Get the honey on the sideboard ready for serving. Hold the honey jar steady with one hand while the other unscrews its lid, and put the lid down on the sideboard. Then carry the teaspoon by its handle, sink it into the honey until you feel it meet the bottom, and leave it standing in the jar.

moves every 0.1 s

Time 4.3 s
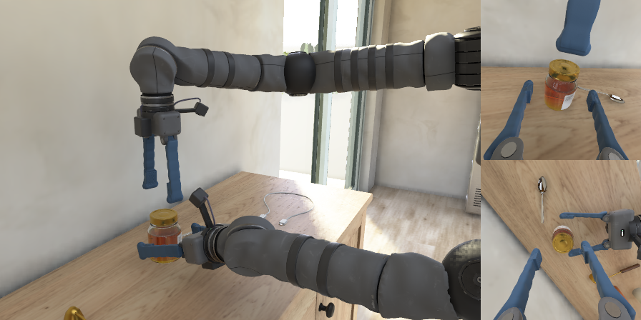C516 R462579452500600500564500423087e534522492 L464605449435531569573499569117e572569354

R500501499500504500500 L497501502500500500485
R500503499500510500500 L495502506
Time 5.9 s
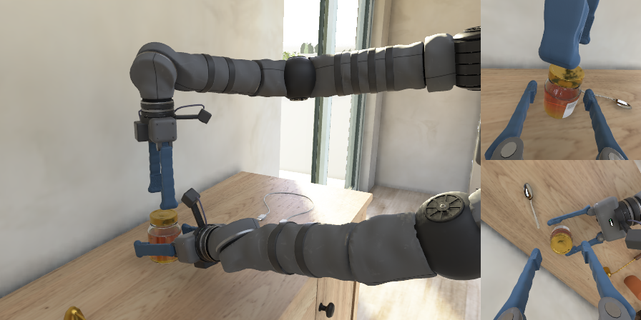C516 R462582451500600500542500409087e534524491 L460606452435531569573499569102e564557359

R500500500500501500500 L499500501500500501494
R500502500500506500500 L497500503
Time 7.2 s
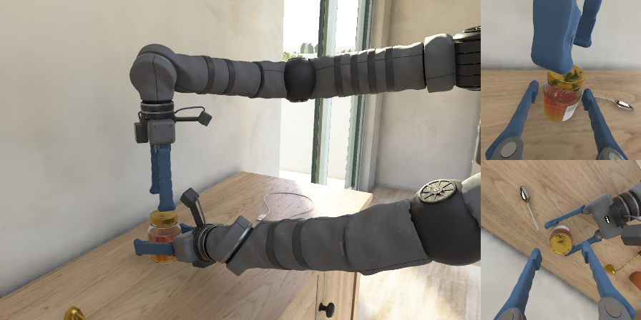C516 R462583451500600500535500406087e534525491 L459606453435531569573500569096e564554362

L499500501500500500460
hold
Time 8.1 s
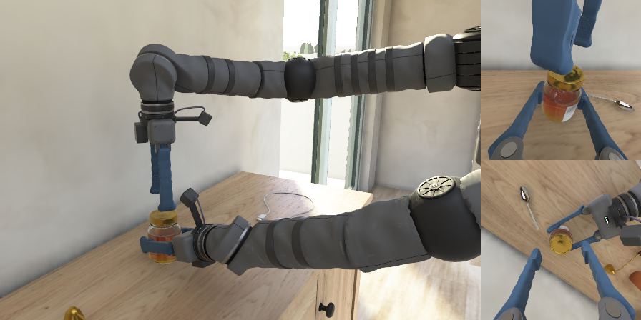C516 R462583451500600500535500406087e534525491 L459606454435531569573500569065e564554364

R500506500500501500500
R501513501
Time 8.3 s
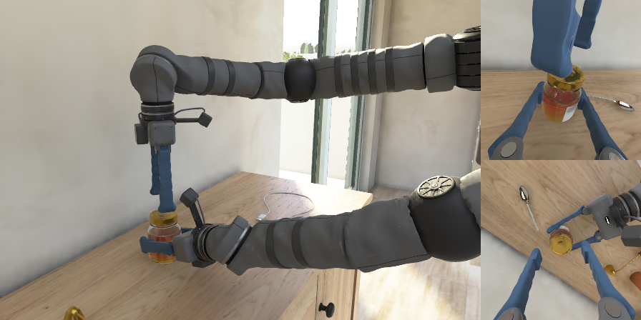C516 R462583451500600500535500406087e535525491 L459606454435531569573500569065e564554364

R500519501
R500522501
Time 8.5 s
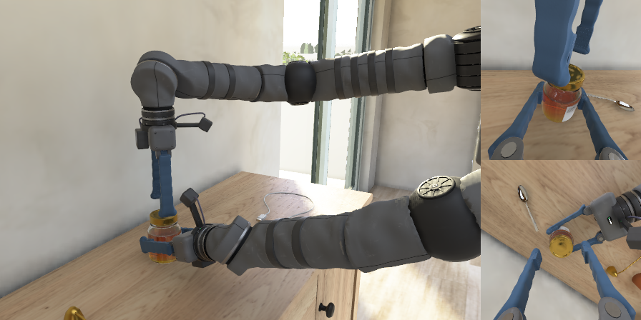C516 R462587451500600500535500406087e535527491 L459606454435531569573500569065e564554364

R500522500
R500517500
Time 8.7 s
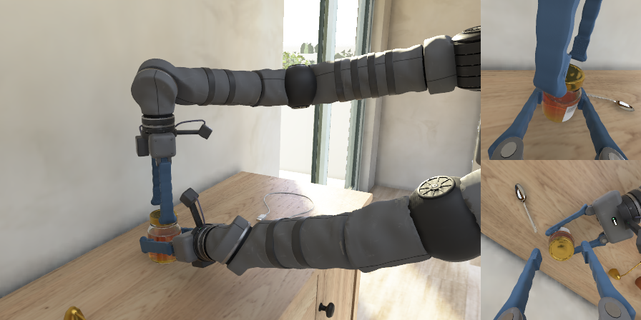C516 R462589451500600500534500406087e535529491 L459606454435531569573500569065e564554364

R500512500
R500507500500500501500
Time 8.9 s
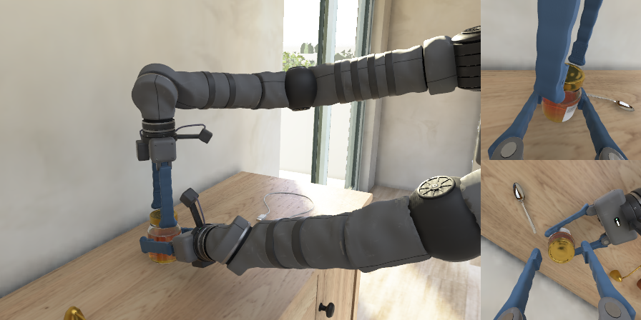C516 R462592451500600500534500406087e535530491 L459606454435531569573500569065e564554364

R500503500500500501460
R500501500500500501460
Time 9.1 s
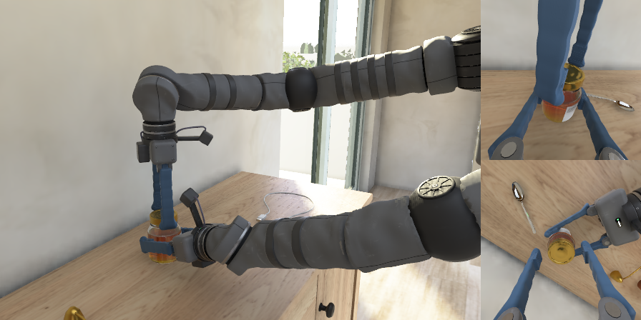C516 R462592451500600500534500406087e535531491 L459606454435531569573500569065e564554364

R500501500500500500460
hold
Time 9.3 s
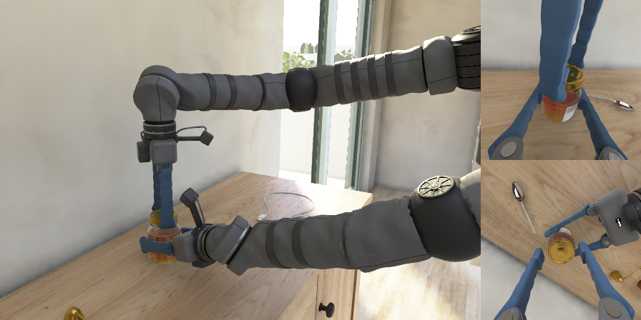C516 R462592451499600500534501406076e536531491 L459606454435531569573500569065e564554364

R500501500500500500469
hold
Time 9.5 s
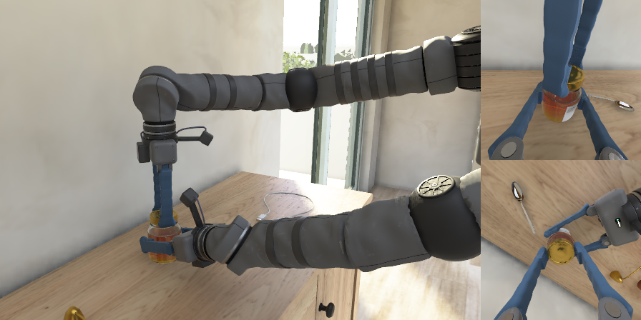C516 R462593451500600500535500406057e535531491 L459606454435531569573500569065e564554364

hold
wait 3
R499500501500494500500
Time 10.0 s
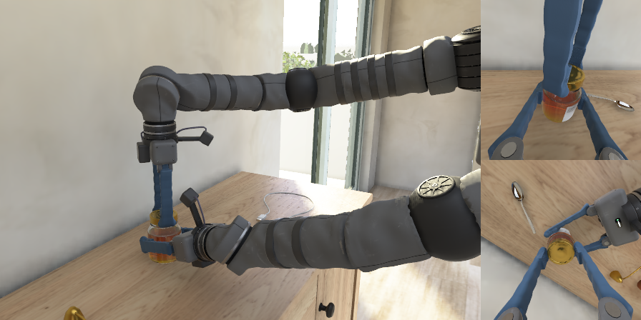C516 R462593451499600500535500406057e536531491 L459606454435531569573500569065e564554364

R499500501500486500500
R500500501500477500500
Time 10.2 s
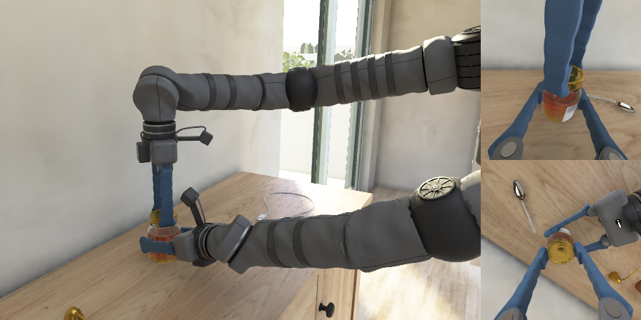C516 R462592451500600500539500408057e536531491 L459606454433531568571500570065e564554364

R500500500500468500500
R500500500500457500500
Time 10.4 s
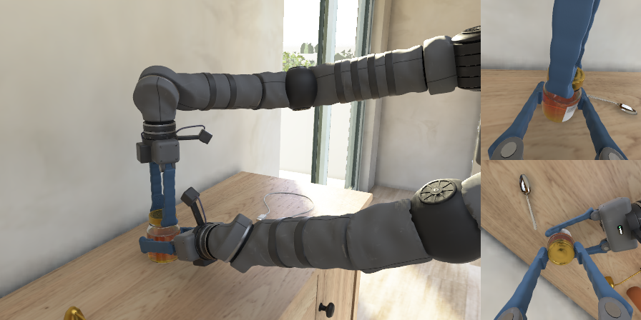C516 R462592451500600500552500414056e536530491 L458606454432531566570500572065e565555364

R500500500500447500500
R500500499501436500500
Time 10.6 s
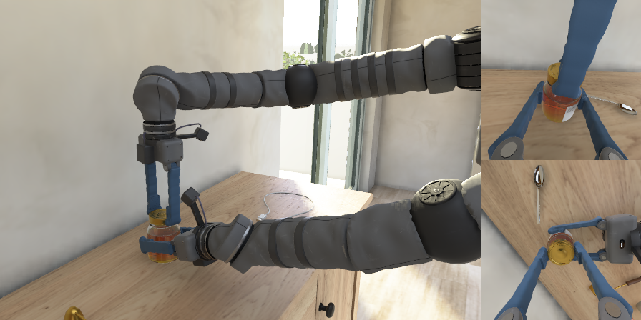C516 R462592451499600500573500432056e535529492 L459606454432531567571500571065e565555364

R500500499501429500500
R500500500501426500500
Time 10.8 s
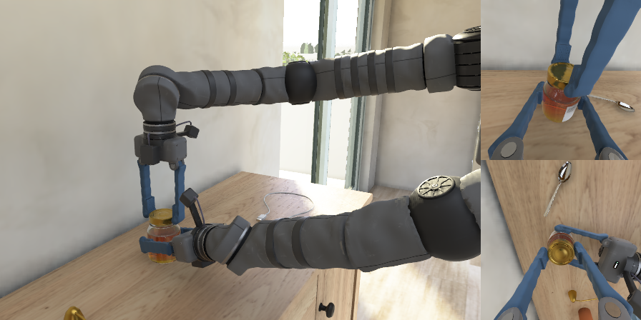C516 R462592451500600500594500465056e535527492 L459606454435530569573500569065e564554364

R500500500500425500500
R500500500500425500500
